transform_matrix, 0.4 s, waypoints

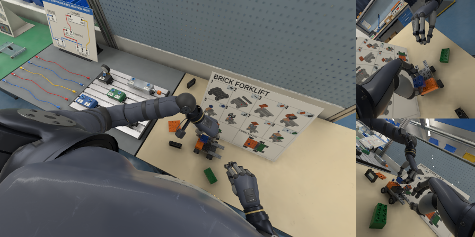R 265 -121 906, 55 38 -75, 61 43 66, 16, tips 15 31 124, 24 63 125, 6 63 126, -9 40 66, -21 39 60. L 356 9 899, -1 -2 -100, -6 100 -2, 27, tips 14 -23 125, 24 -64 126, 6 -66 125, -10 -42 56, -22 -42 51. Base. Head 25 62. Camera 109 27 1493, 42 20 -88, 42 -91 0
right matrix: -0.571 0.611 0.547 0.265 0.821 0.430 0.376 -0.121 -0.006 0.664 -0.748 0.906; gripper: 0.016; thumb: 0.015 0.031 0.124; index: 0.024 0.063 0.125; middle: 0.006 0.063 0.126; ring: -0.009 0.040 0.066; little: -0.021 0.039 0.060
left matrix: -0.998 -0.064 -0.006 0.356 -0.064 0.998 -0.022 0.009 0.007 -0.021 -1.000 0.899; gripper: 0.027; thumb: 0.014 -0.023 0.125; index: 0.024 -0.064 0.126; middle: 0.006 -0.066 0.125; ring: -0.010 -0.042 0.056; little: -0.022 -0.042 0.051
base: 0.000 0.000 0.000
head: 0.436 1.083

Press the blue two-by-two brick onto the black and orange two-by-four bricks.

right matrix: -0.576 0.611 0.543 0.264 0.817 0.431 0.382 -0.120 -0.001 0.664 -0.748 0.906; thumb: 0.015 0.031 0.125; index: 0.024 0.062 0.125
left matrix: -0.998 -0.064 -0.005 0.352 -0.064 0.998 -0.026 0.005 0.006 -0.026 -1.000 0.893; gripper: 0.012; thumb: 0.017 -0.036 0.122; index: 0.022 -0.055 0.124; middle: 0.006 -0.062 0.124; ring: -0.010 -0.042 0.057
base: 0.000 0.000 -0.001
head: 0.434 1.082
